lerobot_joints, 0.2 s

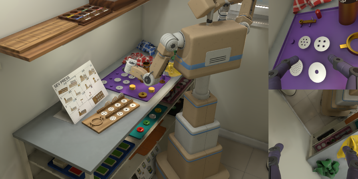R joints -30 143 20 111 -52 33 56, 360 -390 327, 0 0 -100, 0 100 0, 126, tips 0 -74 146, 0 74 147. L joints 6 16 24 91 -58 -46 85, 476 375 88, 67 -17 -72, -57 -74 -35, 63, tips 0 40 146, 0 -40 146. Torso joints 664. Base. Camera -1530 1181 1285, 78 -33 -53, -39 -92 0
{"right_j1.pos": -30.0, "right_j2.pos": 143.0, "right_j3.pos": 20.0, "right_j4.pos": 110.7, "right_j5.pos": -51.9, "right_j6.pos": 32.8, "right_j7.pos": 56.2, "right_grip.pos": 100, "right_thumb_x.pos": 0.0, "right_thumb_y.pos": -74.4, "right_thumb_z.pos": 146.1, "right_index_x.pos": 0.0, "right_index_y.pos": 73.6, "right_index_z.pos": 146.7, "left_j1.pos": 6.2, "left_j2.pos": 16.0, "left_j3.pos": 23.5, "left_j4.pos": 91.2, "left_j5.pos": -57.6, "left_j6.pos": -45.8, "left_j7.pos": 85.4, "left_grip.pos": 50, "left_thumb_x.pos": 0.0, "left_thumb_y.pos": 40.3, "left_thumb_z.pos": 145.8, "left_index_x.pos": 0.0, "left_index_y.pos": -39.7, "left_index_z.pos": 146.5, "t1.pos": 663.8, "forward.pos": 0.0, "left.pos": 0.0, "turn_left.pos": 0.0}

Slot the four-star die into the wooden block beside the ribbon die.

{"right_j1.pos": -29.9, "right_j2.pos": 143.0, "right_j3.pos": 19.9, "right_j4.pos": 110.7, "right_j5.pos": -51.9, "right_j6.pos": 32.8, "right_j7.pos": 56.2, "right_grip.pos": 100, "right_thumb_x.pos": 0.0, "right_thumb_y.pos": -74.4, "right_thumb_z.pos": 146.1, "right_index_x.pos": 0.0, "right_index_y.pos": 73.6, "right_index_z.pos": 146.8, "left_j1.pos": 14.7, "left_j2.pos": 10.7, "left_j3.pos": 23.1, "left_j4.pos": 79.6, "left_j5.pos": -54.3, "left_j6.pos": -47.9, "left_j7.pos": 93.1, "left_grip.pos": 51, "left_thumb_x.pos": 0.0, "left_thumb_y.pos": 39.9, "left_thumb_z.pos": 145.8, "left_index_x.pos": 0.0, "left_index_y.pos": -39.7, "left_index_z.pos": 146.5, "t1.pos": 663.8, "forward.pos": 0.1, "left.pos": 0.0, "turn_left.pos": 0.0}
